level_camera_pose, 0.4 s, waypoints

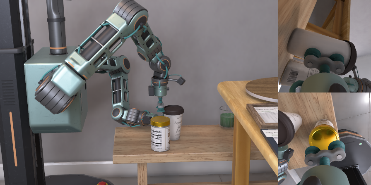R 74 560 1715, 0 100 0, 2 0 -100, 40. L 107 659 1851, 78 -11 -62, 2 -98 20, 0. Camera 1182, -1 27 96, 100 2 0
R518640679500600500502500400040 L527665713578489438502402520000

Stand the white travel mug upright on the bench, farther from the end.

R518648679500600500502500400000 L526665713578491438503402518040
